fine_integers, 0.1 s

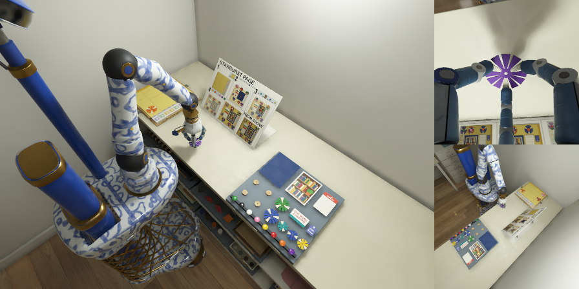R 363 19 69, 1 -1 -100, 63 78 -1, 44, tips 0 -29 146, 25 15 146, -27 15 146. Base. Camera -65 -592 983, 42 45 -79, 73 -69 0
36345,1860,6941,10374,29551,-180,4367,0,-2889,14593,2545,1516,14593,-2694,1532,14595,0,0,0

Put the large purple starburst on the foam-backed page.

35962,7302,6937,10004,29695,-46,2916,0,-2525,14491,2045,1149,14410,-2257,1274,14465,0,2,0
